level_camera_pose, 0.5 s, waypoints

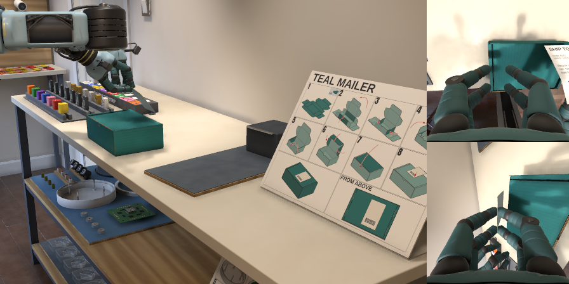R -251 272 1528, 65 65 40, -55 76 -35, 0, tips 19 -6 130, 19 5 130, -19 5 130, -19 -7 130. L -307 301 1661, 3 100 -6, 52 -7 -85, 23, tips 19 20 131, 19 -19 131, -19 -20 131, -19 19 131. Base. Camera 1275, 0 28 96, 100 1 0
R437568632565565540445576465000t500500500i500500500m500500500r500500500 L423575665503600494552493415023t500500500i500500500m500500500r500500500 B500500500

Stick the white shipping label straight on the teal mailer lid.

R430570635563567539443574465000t500509496i500488493m500490495r500512494 L423575665504600494552493415023
